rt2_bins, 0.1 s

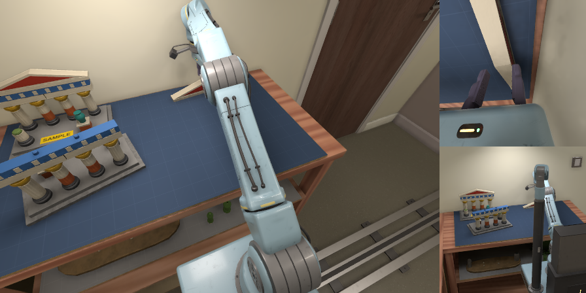R 734 -67 78, 0 1 -100, 100 9 0, 41. Base. Camera 12 154 505, 61 -25 -75, -39 -92 0

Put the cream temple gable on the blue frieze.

0 128 128 120 128 128 127 108 128 128 128
